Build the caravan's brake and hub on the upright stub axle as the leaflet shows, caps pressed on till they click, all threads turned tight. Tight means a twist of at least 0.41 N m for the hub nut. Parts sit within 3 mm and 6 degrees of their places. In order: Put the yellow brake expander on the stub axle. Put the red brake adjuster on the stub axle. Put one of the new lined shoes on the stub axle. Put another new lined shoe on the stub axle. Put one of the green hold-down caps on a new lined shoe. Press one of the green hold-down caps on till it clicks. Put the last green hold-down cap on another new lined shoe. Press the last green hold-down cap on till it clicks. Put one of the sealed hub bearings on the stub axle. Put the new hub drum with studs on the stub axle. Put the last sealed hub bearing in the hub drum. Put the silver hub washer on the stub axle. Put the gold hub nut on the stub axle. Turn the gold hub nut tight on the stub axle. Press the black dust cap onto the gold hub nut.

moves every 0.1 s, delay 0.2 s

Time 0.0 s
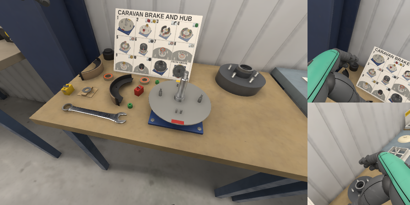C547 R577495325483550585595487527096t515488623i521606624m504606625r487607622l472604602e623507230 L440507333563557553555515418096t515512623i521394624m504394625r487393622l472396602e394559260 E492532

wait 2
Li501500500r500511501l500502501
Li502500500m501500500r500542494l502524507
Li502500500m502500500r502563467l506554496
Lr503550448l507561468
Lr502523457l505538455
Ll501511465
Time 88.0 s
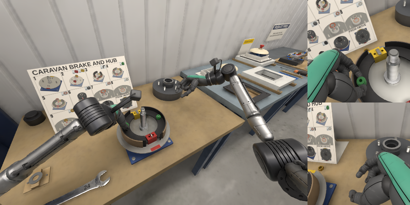C540 R533582376436571470457499590017t515525624i515569625m506543574r490540566l479539560e583575289 L472591327530594515548499412006t514468624i516439624m507455563r490457556l478458551e403581258 E492532

L500506498
L500506499
L500506500
L500506500
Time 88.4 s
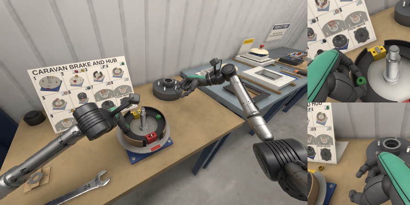C540 R533582376436571470457499590017t515525624i515569625m506543574r490540566l479539560e583575289 L472593326532593516548499412006t514468624i516439624m507455563r490457556l478458551e402582256 E492532

L500505500t502485495
L500505500
L500504500
L500503500
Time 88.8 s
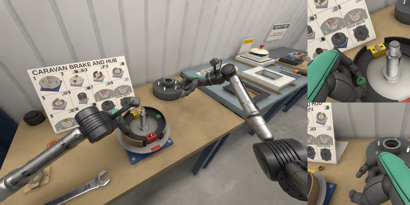C540 R533582376436571470457499590017t515525624i515569625m506543574r490540566l479539560e583575289 L472596326532593516548499412006t515468624i516439624m507455563r490457556l478458551e402583254 E492532

L500503500500500500500
hold
L500500500
hold
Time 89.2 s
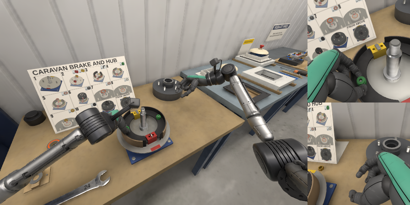C540 R533582376436571470457499590017t515525624i515569625m506543574r490540566l479539560e583575289 L472596327532593517548499412006t516468623i516439624m507455563r490457556l478458551e402583254 E492532

hold
hold
hold
hold
Lt500489497i502510497
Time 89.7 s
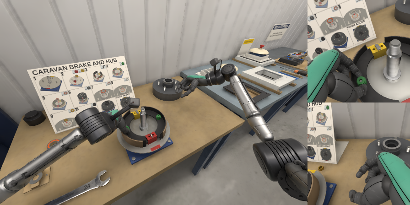C540 R533582376436571470457499590017t515525624i515569625m506543574r490540566l479539560e583575289 L472596327532593517548499412006t516468624i516439624m507455563r490457556l478458551e402583254 E492532

Lt500496499i501504499
Lt500501500i500499500
Lt500501500i500499500
Lt500502500i500498500
Lt500502500i500498500
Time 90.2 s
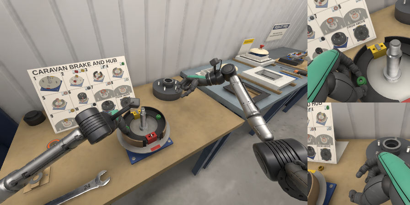C540 R533582376436571470457499590017t515525624i515569625m506543574r490540566l479539560e583575289 L472596327532593516548499412009t516470624i516437625m507455563r490457556l478458551e402583254 E492532

Lt500502500i500498500
Lt500502500i500498500m500501503r500501502l500501501
Lt500503500i500497500m500500506r500502505l501502505
Lm500502507r500501504l500501503
